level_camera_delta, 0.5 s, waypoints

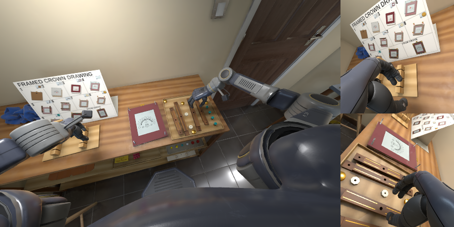R 163 567 421, 0 100 0, -100 0 -4, 38, tips 15 20 125, 24 73 125, 6 73 126, -10 40 66, -21 40 59. L -378 466 191, 0 100 0, 68 0 -73, 35, tips 15 -22 124, 24 -71 125, 7 -72 125, -10 -40 66, -21 -39 60. Base. Head -13 57. Camera 1467, 0 84 54, 100 0 0

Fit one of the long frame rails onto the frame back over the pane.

R497552502500485500499t500500500i500500500m500500500r500500500l500500500 L500500500500500500501t500500500i500500500m500499500l500500499 B500500500 E500500
